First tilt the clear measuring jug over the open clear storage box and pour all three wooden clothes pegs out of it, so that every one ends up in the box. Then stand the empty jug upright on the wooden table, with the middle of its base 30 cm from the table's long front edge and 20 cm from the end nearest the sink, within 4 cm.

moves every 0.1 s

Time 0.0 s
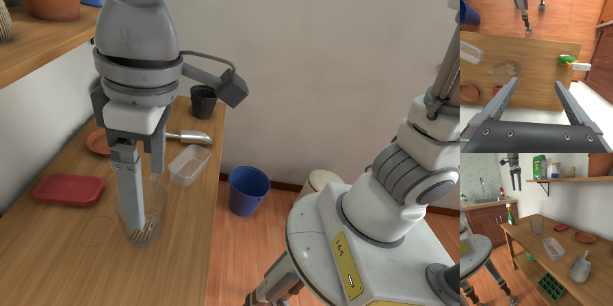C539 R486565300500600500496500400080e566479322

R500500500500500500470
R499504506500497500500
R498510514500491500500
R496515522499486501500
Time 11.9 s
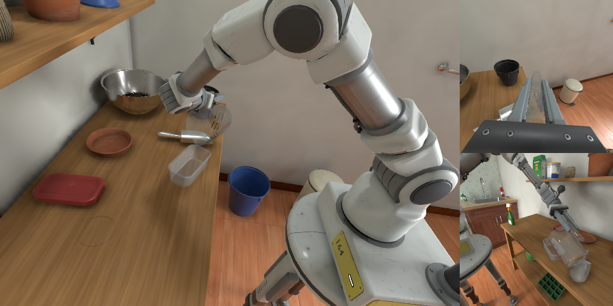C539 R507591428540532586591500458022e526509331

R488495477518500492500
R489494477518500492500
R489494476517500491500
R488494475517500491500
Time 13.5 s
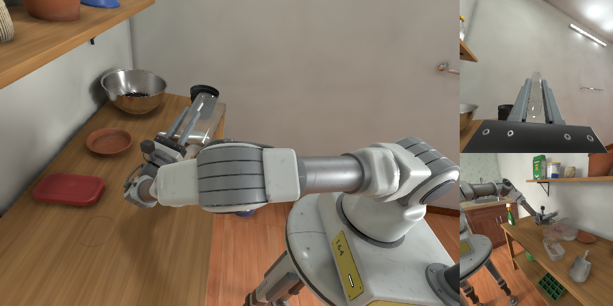C539 R491587394535447577591500458022e512557306

R495501489509499496500
R497500493505500497500
hold
hold
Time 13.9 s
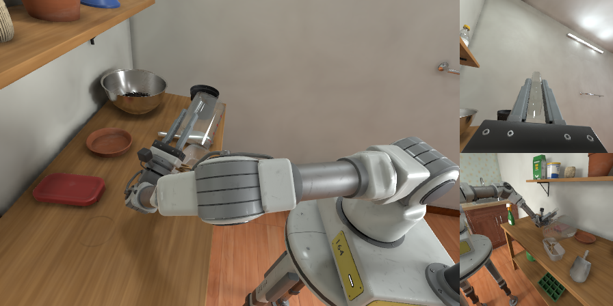C539 R490587392533441574591500459022e512562305

R500500500
hold
hold
R500500500501500500500
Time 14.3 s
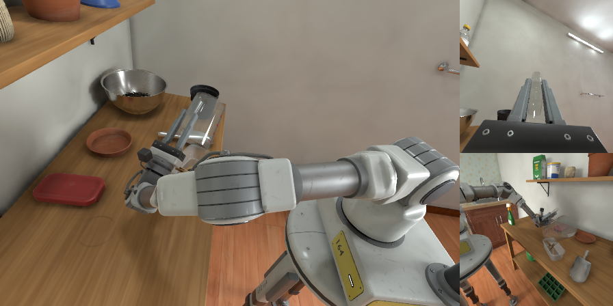C539 R490587392533441574591500459022e512562305

R502498504498500501500
R505496511493500503500
R509493518488500506500
R511493523485500508500
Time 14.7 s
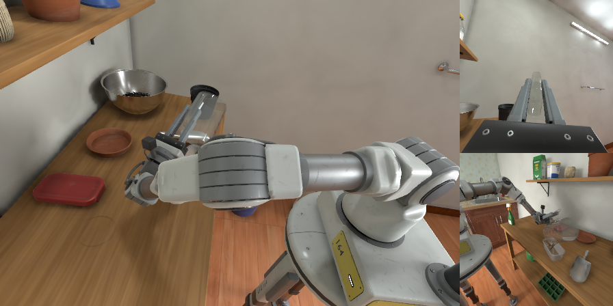C539 R492586396535450579591500459022e512555306

R512494525484500508500
R513497525483500508500
R511499521483500508500
R508501517482500509500
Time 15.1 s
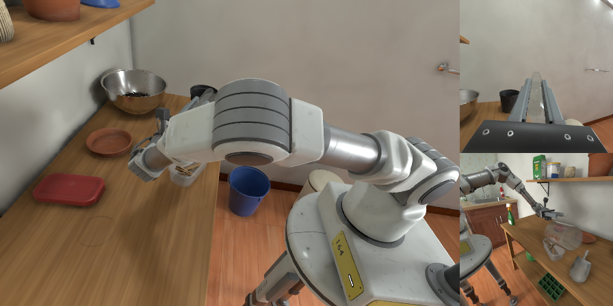C539 R497584407540479589591500459022e515538310

R504503510482500509500
R501505503483501509500
R496507493483500508500
R493508486483500508500
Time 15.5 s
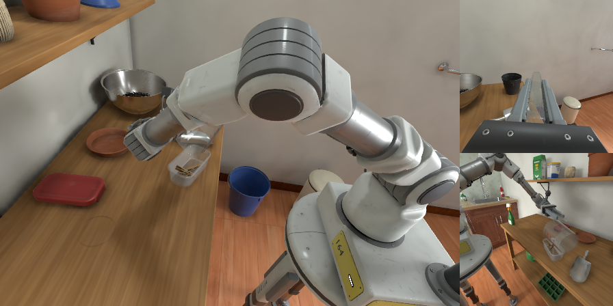C539 R497587408541504591591500459022e519523314

R489507478483500508500
R486504473483500509500
R483500469483500509500
R482498466483500509500
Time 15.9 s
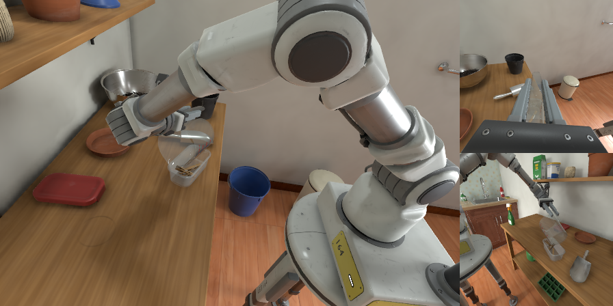C539 R492588397539532586591500459022e526511316

R481498464483500508500
R481498463482500508500
R481500463482500508500
R480503461482500509500
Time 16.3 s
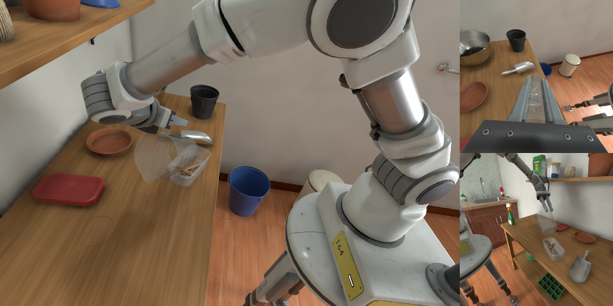C539 R484588379533560573591500459022e532503318

R478505459483500509500
R478507457483500509500
R477511456483500508500
R477513454482500508500
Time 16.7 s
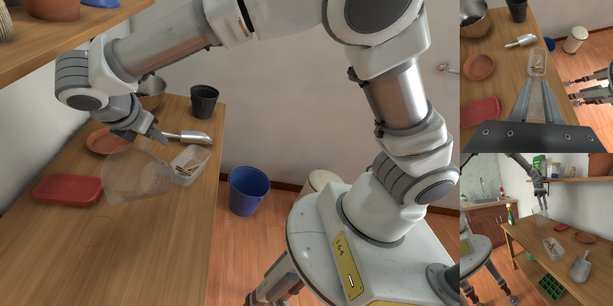C539 R476591363526578558591500459022e534500320

R476516452482500509500
R475518451482500509500
R474520450483500509500
R474522450483500508500
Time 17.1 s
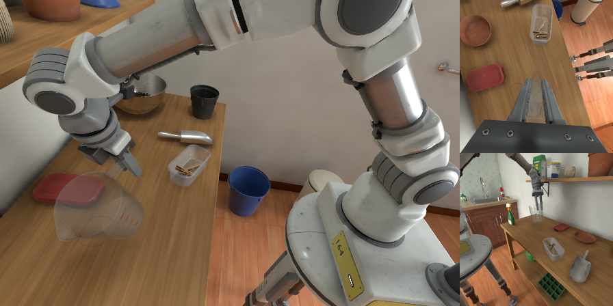C539 R465600340515593533591500459022e533502321

R475524450483500508500
R475526452482500509500
R477529454482500509500
R478531456482500509500
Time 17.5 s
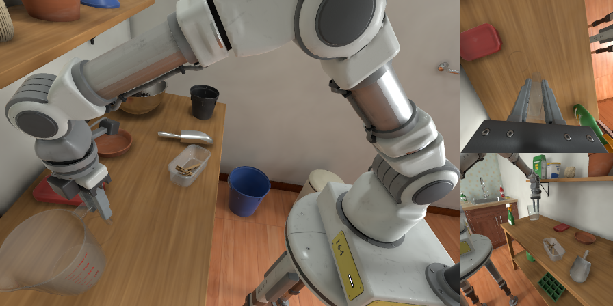C539 R456609322505599511591500459022e528506323

R480533461484500508500
R483534468487500506500
R489532479492500504500
R495528490
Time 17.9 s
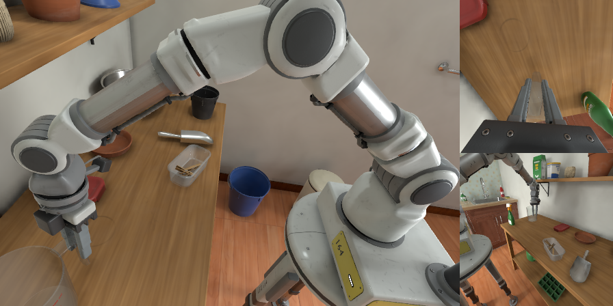C539 R450625308497600493591500459022e523514325

R499521497
R500516500
R500509501
R500504500
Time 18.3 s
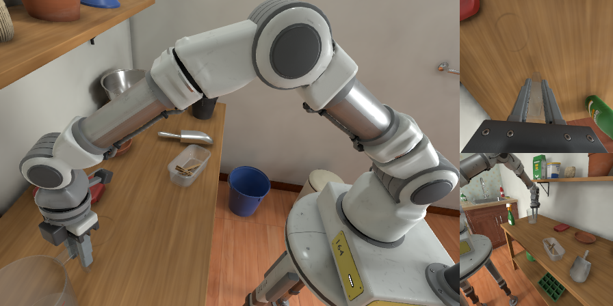C539 R450630307497600493591500459022e521518325

hold
hold
hold
R501501500500500500528
hold
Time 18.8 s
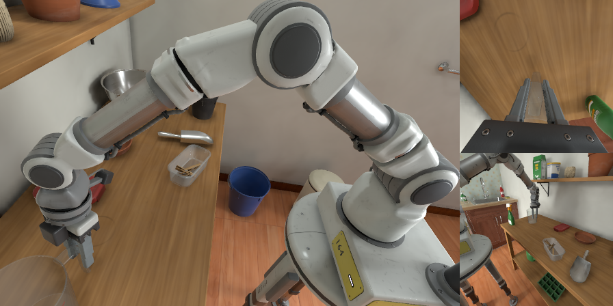C539 R450630307496600492591500459026e521518325

hold
hold
hold
hold
R500495501
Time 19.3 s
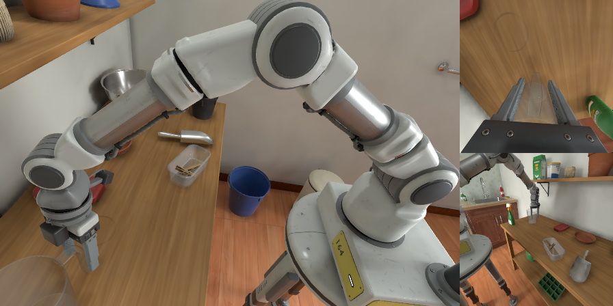C539 R450630307497600492591500459050e521518325

R501486501
R503475502
R505466502
R508461503
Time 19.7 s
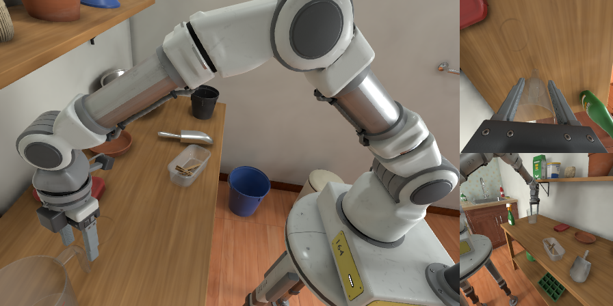C539 R451619308496600492591500459050e524512326

R513458503e522471499
R518461502
R520468501
R516479501
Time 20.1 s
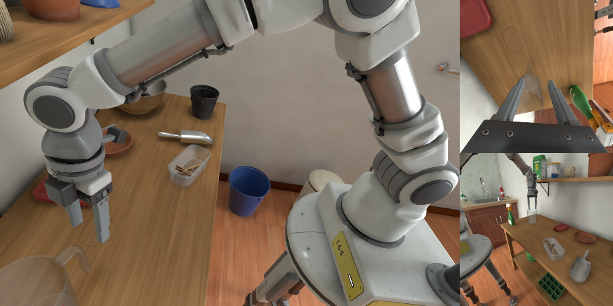C539 R458604309496600492591500459050e534500326

R508490500
hold
hold
hold
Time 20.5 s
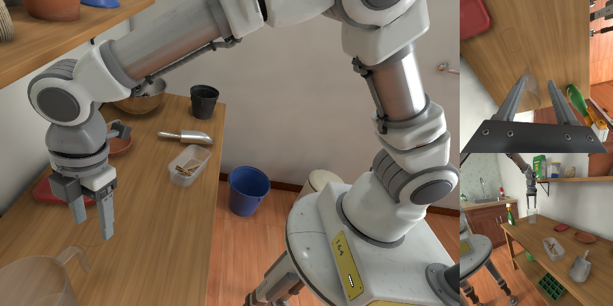C539 R460603309497600492591500459050e536498326

hold
hold
hold
hold
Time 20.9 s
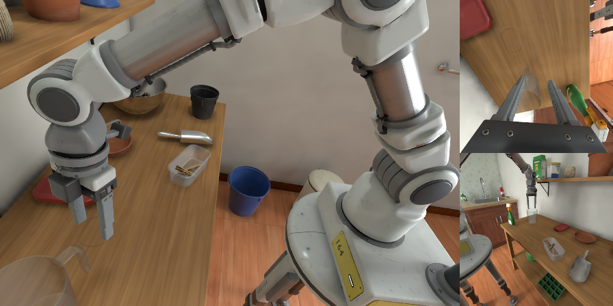C539 R459603309497600492591500459050e536498326

hold
hold
hold
hold
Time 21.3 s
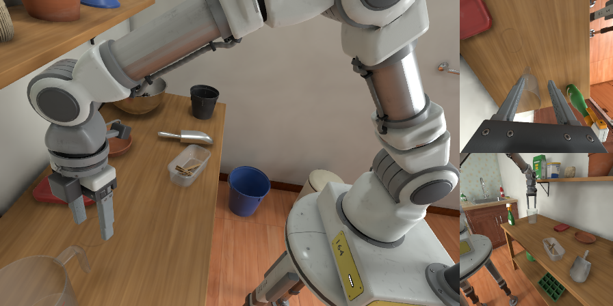C539 R459603309497600492591500459050e536498326

done
